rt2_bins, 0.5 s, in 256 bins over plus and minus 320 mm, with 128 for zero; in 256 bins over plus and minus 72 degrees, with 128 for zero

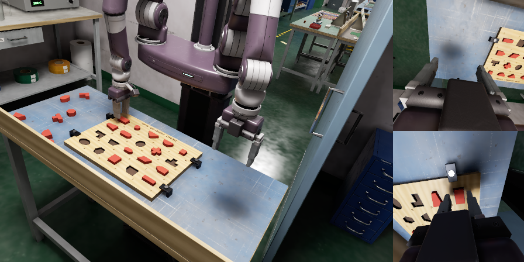R 239 -174 57, -1 0 -100, -100 -5 1, 39. L 371 381 235, 1 0 -100, 0 -100 0, 94. Base. Camera 953 564 682, -74 -38 -55, -54 83 15

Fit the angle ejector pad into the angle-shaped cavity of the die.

0 130 85 129 129 128 163 139 128 128 128 128 128 128 0 128 128 128
